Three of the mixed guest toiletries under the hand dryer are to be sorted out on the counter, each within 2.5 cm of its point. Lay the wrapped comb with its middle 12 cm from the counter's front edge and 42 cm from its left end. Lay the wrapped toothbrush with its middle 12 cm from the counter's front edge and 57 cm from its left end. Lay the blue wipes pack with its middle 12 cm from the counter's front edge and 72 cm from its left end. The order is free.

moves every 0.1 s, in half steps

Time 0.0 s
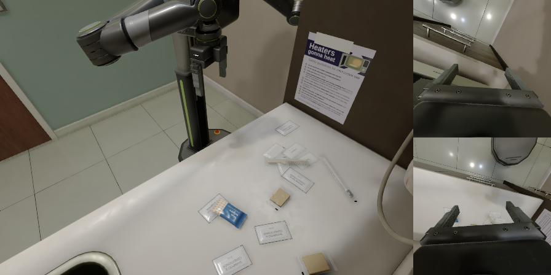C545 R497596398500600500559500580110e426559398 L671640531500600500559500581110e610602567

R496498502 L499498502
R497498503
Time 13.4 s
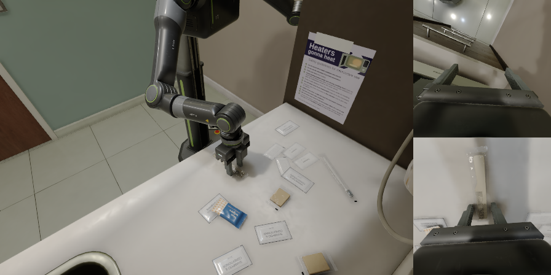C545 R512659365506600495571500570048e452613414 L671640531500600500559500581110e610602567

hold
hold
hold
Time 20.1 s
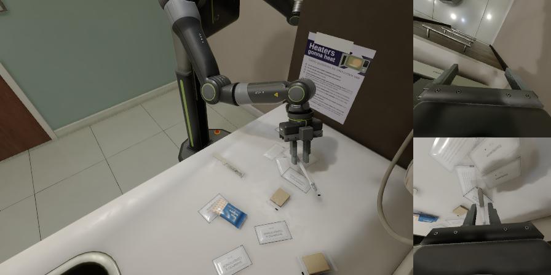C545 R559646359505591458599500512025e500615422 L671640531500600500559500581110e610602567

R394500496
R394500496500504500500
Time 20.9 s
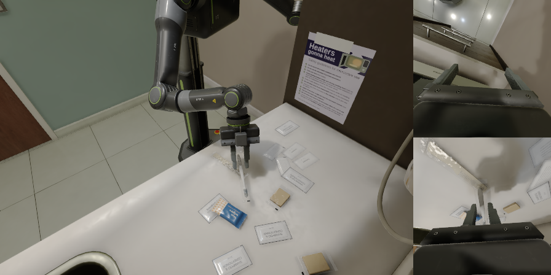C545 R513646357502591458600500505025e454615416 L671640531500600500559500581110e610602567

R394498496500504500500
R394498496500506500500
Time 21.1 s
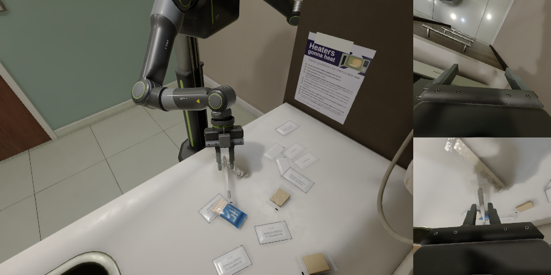C545 R502646356501591458600500503025e441610415 L671640531500600500559500581110e610602567

R396500498500506500500
R398508499500504500500
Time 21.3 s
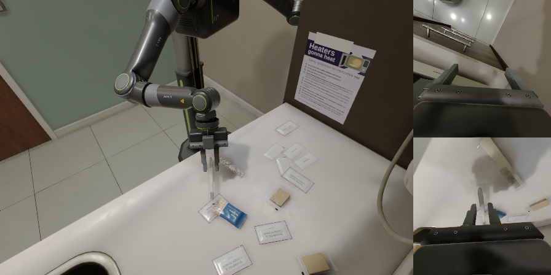C545 R490646356500591458600500501025e429603415 L671640531500600500559500581110e610602567

R403518498500504500500
R425536500500504500500
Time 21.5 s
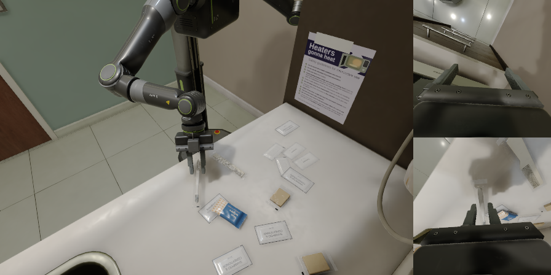C545 R480649355499591458600500499025e419595416 L671640531500600500559500581110e610602567

R452550502500504500500
R477544502
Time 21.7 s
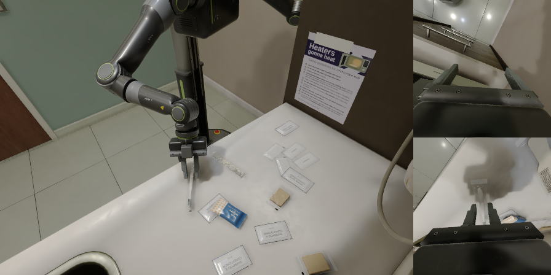C545 R476655355499591458600500498025e416595418 L671640531500600500559500581110e610602567

R493530502500500500521
R499516502
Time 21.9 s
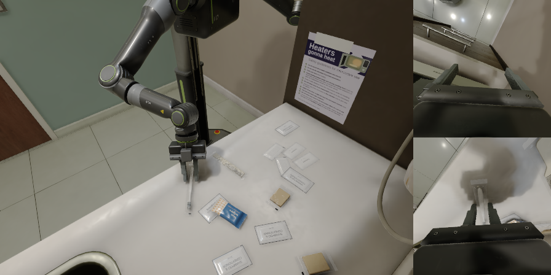C545 R476658355499591459600500498025e416597420 L671640530500600500559500581110e610602567

hold
hold
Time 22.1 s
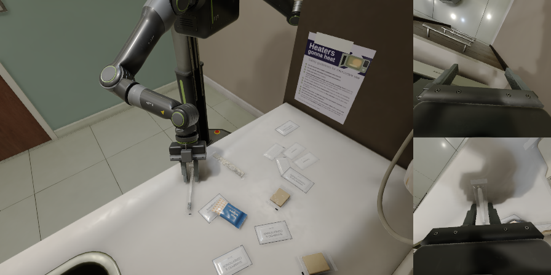C545 R476658355499591458600500498029e417598420 L671640530500600500559500581110e610602567

hold
hold
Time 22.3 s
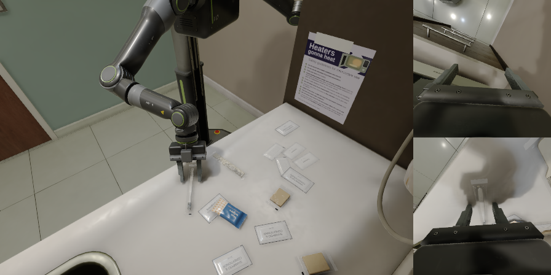C545 R476658355499591458600500498046e417598420 L671640531500600500559500581110e610602567

hold
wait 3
R502496504
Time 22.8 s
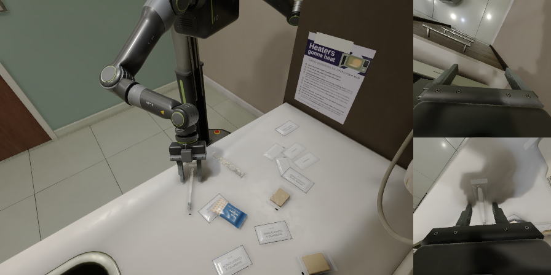C545 R476658355499591458600500498046e417598420 L671640531500600500559500581110e610602567

hold
hold
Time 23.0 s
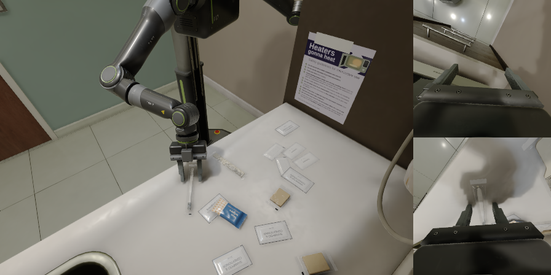C545 R476658355499591458600500498046e417598420 L671640531500600500559500581110e610602567

hold
R503474500
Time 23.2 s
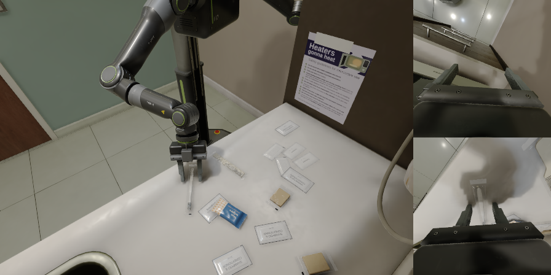C545 R476658356499591458600500498046e417598420 L671640531500600500559500581110e610602567

R505450497502496501500
R512444489505484504500
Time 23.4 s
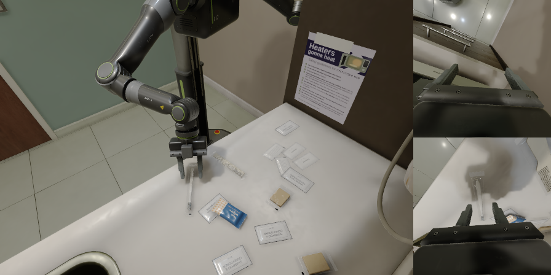C545 R477652355500591459600501501046e416594418 L671640531500600500559500581110e610602567

R521454481507470504524
R530466470510464503500
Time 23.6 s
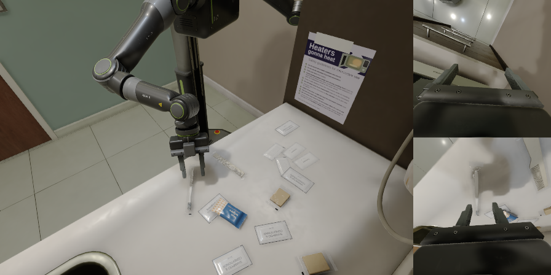C545 R480647352503593462599502514046e417589414 L671640531500600500559500581110e610602567

R535478464512464505500
R539488462511464506500
